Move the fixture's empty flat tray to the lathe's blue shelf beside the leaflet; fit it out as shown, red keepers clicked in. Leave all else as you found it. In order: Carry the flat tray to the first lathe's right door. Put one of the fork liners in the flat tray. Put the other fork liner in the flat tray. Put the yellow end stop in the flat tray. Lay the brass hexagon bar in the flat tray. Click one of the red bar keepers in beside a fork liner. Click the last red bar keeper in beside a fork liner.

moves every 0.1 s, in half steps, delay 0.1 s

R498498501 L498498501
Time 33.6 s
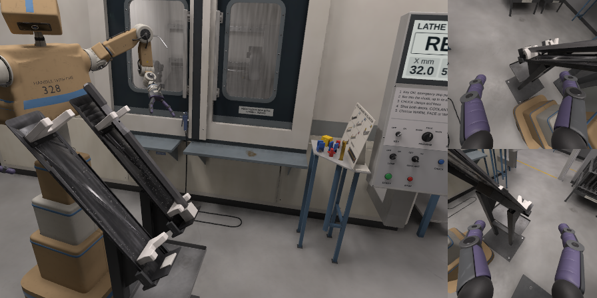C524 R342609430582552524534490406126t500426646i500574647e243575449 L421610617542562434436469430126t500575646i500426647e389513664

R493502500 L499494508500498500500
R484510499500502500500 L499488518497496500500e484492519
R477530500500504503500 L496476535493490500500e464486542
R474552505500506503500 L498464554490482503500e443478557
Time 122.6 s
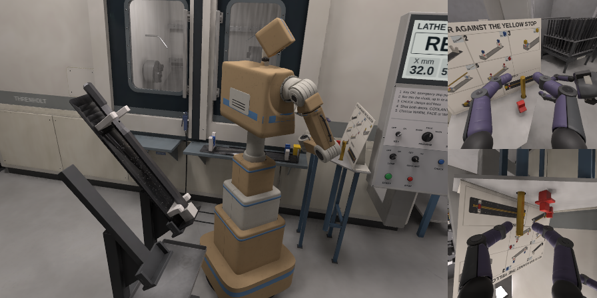C524 R668658634575546547447500585027t500478644i500521645e622625545 L660626662580517442441500419036t500527646i500474647e553601724

R518518511504500495500t500499502i500503502
R519518508502500493500t500505499i500492498
R519518508504500495500t500496502i500507503
R520518510504500495500
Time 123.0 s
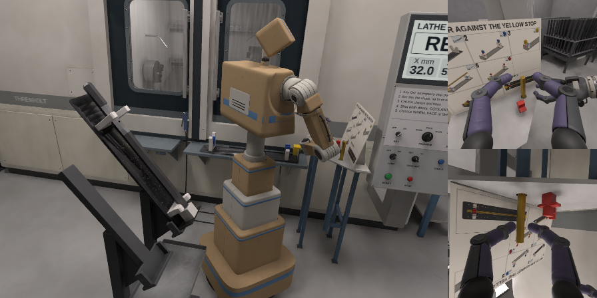C524 R673662637578542547448501585017t500482644i500515644e621625548 L660626662580517442441500419036t500527646i500474647e553601724

R520518510504500495500
R519518508504500495500
R517516510504500495500
R520518510502500496500
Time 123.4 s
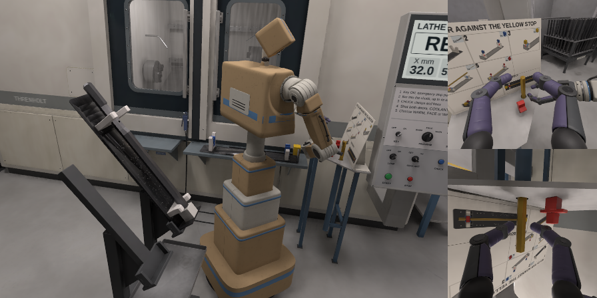C524 R677667639579538548448500586027t500478646i500522646e620626551 L660626662580517442441500419036t500527646i500474647e553601724

R521518512
R520518510
R517514510500500500500
R513510508
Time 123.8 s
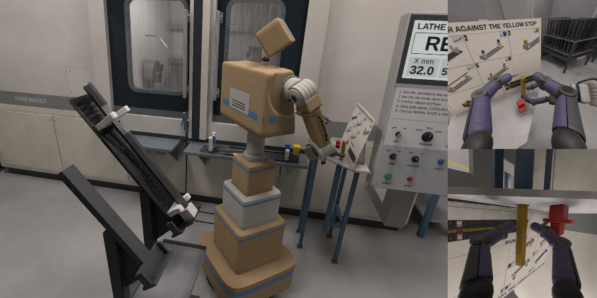C524 R682671642580536548448500586027t500478646i500522646e620626555 L660626662580517442441500419036t500527646i500474647e553601724

R506506505
hold
R500498500
hold
hold
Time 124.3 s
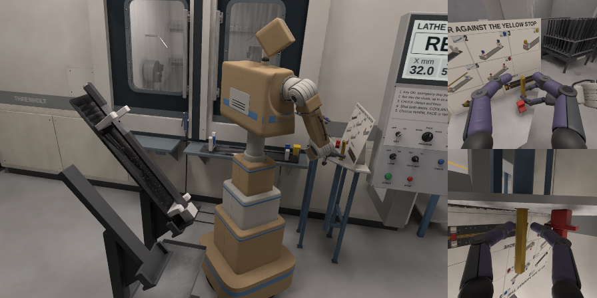C524 R684673643580536548448500586027t500478646i500522646e620625558 L660626662580517442441500419036t500527646i500474647e553601724

hold
hold
R498498497
R499498496
hold
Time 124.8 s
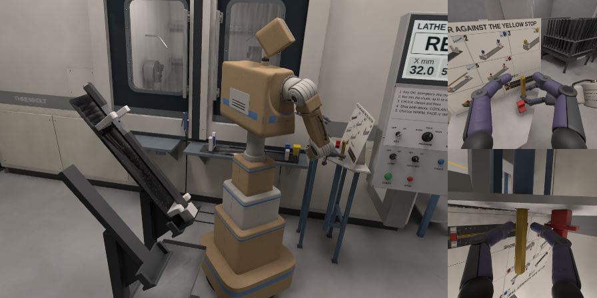C524 R684673643580536548448500586027t500478646i500522646e620625558 L660626662580517442441500419036t500527646i500474647e553601724

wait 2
R500498500t500504500i500495500
R501498502
R501498502t500504500i500495500
Rt500504500i500495500
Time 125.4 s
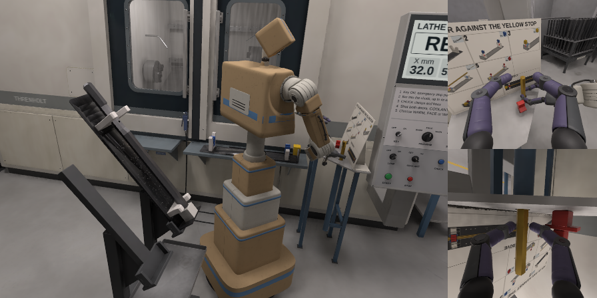C524 R684673643580536548448500586021t500481646i500519647e620625558 L660626662580517442441500419036t500527646i500474647e553601724

R502498499t500504500i500495500
Rt500501500i500499500
R500496500t500509496i500486494
Rt500518492i500473486
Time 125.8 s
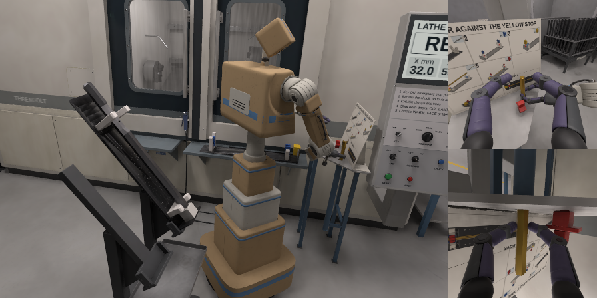C524 R685673643580536548448500586016t500484646i500516647e620625559 L660626662580517442441500419036t500527646i500474647e553601724

R499494498t500524487i500464479
R499492498t500523488i500465480
R499486498t500523488
R499476498502498499500
R500454500503494498500 L499496498
